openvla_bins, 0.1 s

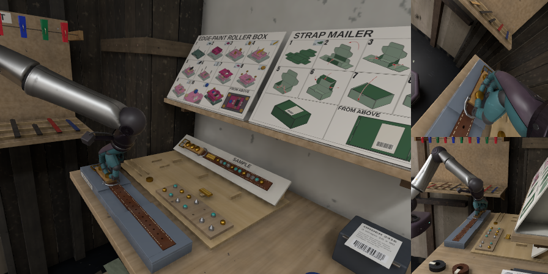R -302 128 744, -8 95 30, -70 -27 66, 8, tips 17 30 106, 18 63 108, 7 43 67, -10 40 59, -21 39 54. Base. Camera 402, 8 -95 -30

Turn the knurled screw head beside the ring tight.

128 128 127 125 162 138 0 128 127 128 128 130 129 128 128 128 128 128 128 128 128 128 128 128 128
